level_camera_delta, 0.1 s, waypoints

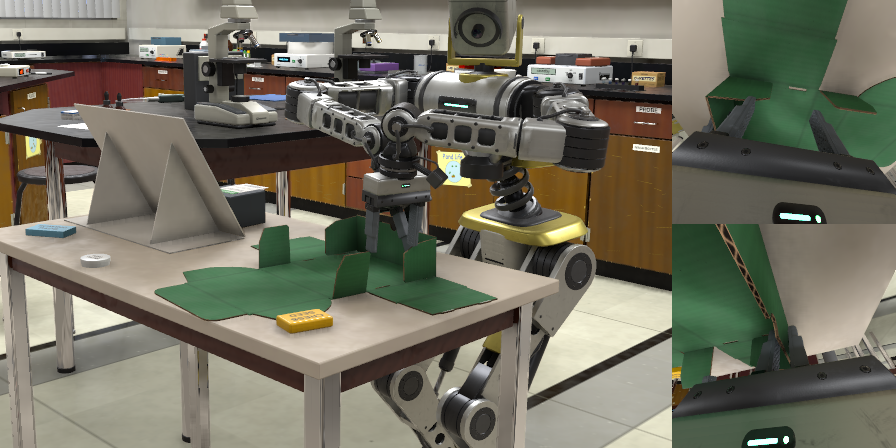R 146 403 1641, 28 89 -38, 80 0 59, 13. L 100 374 1545, -5 99 9, -84 0 -54, 77. Base. Camera 454, 0 22 98, 100 -1 0

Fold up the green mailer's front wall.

R505503492496500497500 L500505500499500501501 B500500500
